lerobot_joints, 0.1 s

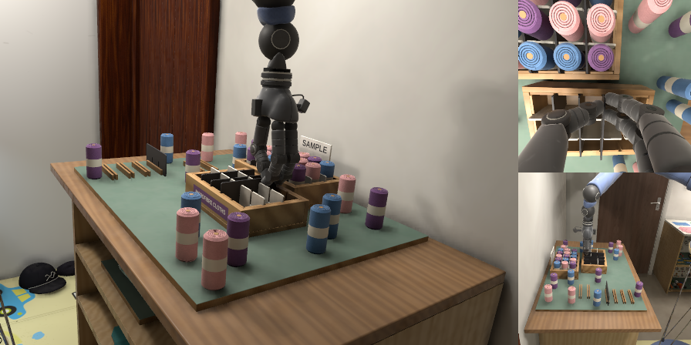R joints 108 22 -128 103 -61 9 -118, 756 -116 89, 1 -7 -100, 27 -96 7, 0, tips 0 -11 175, 15 9 177, -15 9 178. Torso joints 716. Base. Camera 479 -918 339, 29 92 -28, 96 -28 8
{"j1.pos": 108.4, "j2.pos": 21.7, "j3.pos": -128.0, "j4.pos": 102.5, "j5.pos": -60.5, "j6.pos": 8.8, "j7.pos": -118.3, "grip.pos": 0, "thumb_x.pos": 0.0, "thumb_y.pos": -10.9, "thumb_z.pos": 175.5, "index_x.pos": 15.2, "index_y.pos": 8.7, "index_z.pos": 177.4, "middle_x.pos": -15.2, "middle_y.pos": 8.8, "middle_z.pos": 177.7, "t1.pos": 716.1, "forward.pos": 0.0, "left.pos": 0.0, "turn_left.pos": 0.0}

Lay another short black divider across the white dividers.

{"j1.pos": 108.2, "j2.pos": 21.8, "j3.pos": -128.1, "j4.pos": 102.5, "j5.pos": -60.4, "j6.pos": 8.6, "j7.pos": -118.4, "grip.pos": 0, "thumb_x.pos": 0.0, "thumb_y.pos": 6.6, "thumb_z.pos": 166.7, "index_x.pos": 15.2, "index_y.pos": -4.3, "index_z.pos": 171.1, "middle_x.pos": -15.2, "middle_y.pos": -5.2, "middle_z.pos": 171.4, "t1.pos": 716.2, "forward.pos": 0.0, "left.pos": 0.0, "turn_left.pos": 0.0}
